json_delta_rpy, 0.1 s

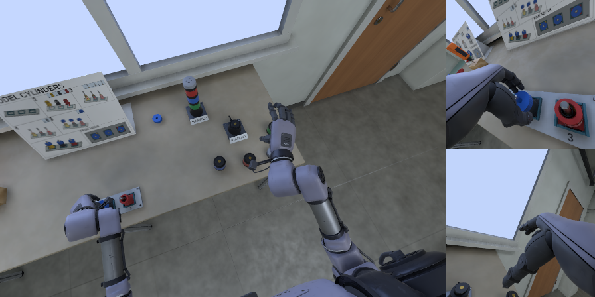R 457 -266 1124, 72 -13 -68, 57 -46 68, 96, tips 15 -12 123, 26 105 124, 5 106 125, -16 106 122, -40 102 103. L 431 411 914, 0 -1 -100, -78 -62 1, 52, tips 15 -14 124, 24 -80 125, 5 -80 125, -11 -40 66, -27 -38 59. Base. Camera 213 -19 1685, 34 -12 -93, -34 -94 0

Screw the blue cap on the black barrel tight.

{"left": {"rotation": {"roll": 0.1, "pitch": 0.1, "yaw": 11.0}}}
